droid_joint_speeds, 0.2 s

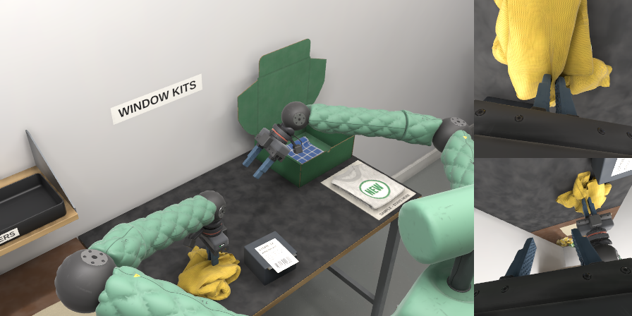R joints 88 50 -78 107 109 -58 -26, 782 -95 236, 14 70 -70, -98 19 -1, 57. L joints 113 38 -122 114 100 -67 -26, 698 128 57, 0 0 -100, 100 -10 0, 10. Torso joints 552. Base. Camera -199 735 1223, 63 -50 -59, -63 -78 -2

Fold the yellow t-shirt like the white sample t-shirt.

[0.00, 0.00, 0.00, 0.00, 0.00, 0.00, 0.00, 0.48, 0.00, 0.00, 0.00, 0.00, 0.00, 0.00, 0.00, 0.92, 0.000, 0.000, 0.000, 0.00]
